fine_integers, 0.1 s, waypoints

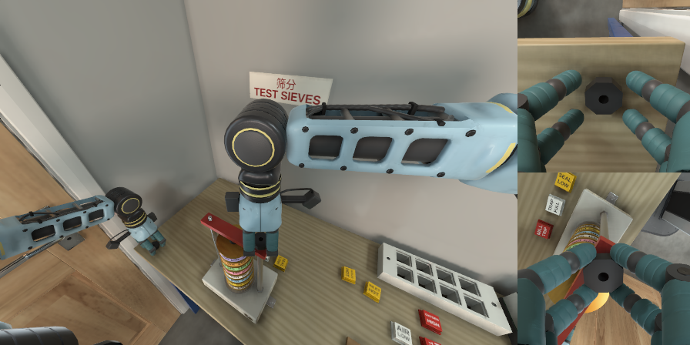R 318 68 293, 0 -1 -100, -97 -26 0, 10, tips 19 -13 131, 19 13 130, -19 12 130, -19 -12 130. L 361 472 23, 0 0 -100, 29 96 0, 34, tips 18 25 131, 19 -25 131, -19 -25 131, -19 25 131. Base. Camera 137 25 601, 77 20 -61, 25 -97 0
31786,6838,29293,24837,-19100,142,1010,1884,-1339,13067,1857,1290,13042,-1857,1228,13015,-1857,-1238,13040,36087,47233,2310,-4589,-31036,49,3377,1848,2494,13098,1857,-2503,13147,-1857,-2519,13075,-1857,2486,13149,0,0,0

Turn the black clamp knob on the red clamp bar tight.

31731,6812,28649,24833,-19106,137,0,1869,-999,12936,1857,834,12838,-1857,780,12847,-1857,-697,12846,36110,47203,1411,-4496,-31070,-14,3377,1848,2505,13098,1857,-2497,13153,-1857,-2542,13074,-1857,2475,13155,5,-15,3
